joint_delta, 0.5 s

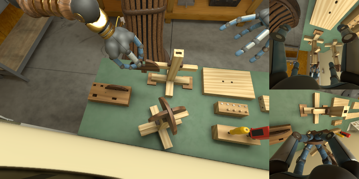R joints 50 70 -88 115 80 -71 28, 635 -53 310, 11 49 -87, 80 47 36, 14, tips 0 -18 178, 17 -2 177, -2 16 178, -17 2 177. L joints 94 61 -86 109 -84 89 68, 530 442 268, 9 -57 -82, 60 69 -41, 195, tips 0 110 179, 110 0 178, 0 -110 178, -109 0 179. Torso joints 469. Base. Camera 990 -24 802, -41 -7 -91, 1 100 -8

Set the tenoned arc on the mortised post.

R385540547537491480657486t499509495i489509494m509489494r510490494 L501499499500499500500500t500500500i500500500m500500500r500500500 B500500500
